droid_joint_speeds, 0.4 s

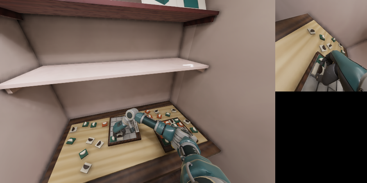R joints 34 46 -36 87 79 -66 -50, 553 -207 64, 5 -3 -100, 41 91 0, 19, tips 15 23 124, 15 69 125, 7 45 63, -10 42 56, -22 42 51. Torso joints 765. Base. Camera 126 -59 692, 70 -52 -49, -60 -80 0

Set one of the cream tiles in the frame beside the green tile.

[-0.02, -0.02, -0.01, -0.05, 0.01, 0.02, -0.06, 0.96, -0.004, -0.002, 0.000, 0.000, 0.000, 0.000, 0.000, 0.000, 0.000, -0.001, 0.003, 0.000, 0.000, 0.000, 0.000, 0.000, 0.000, 0.000, 0.000]
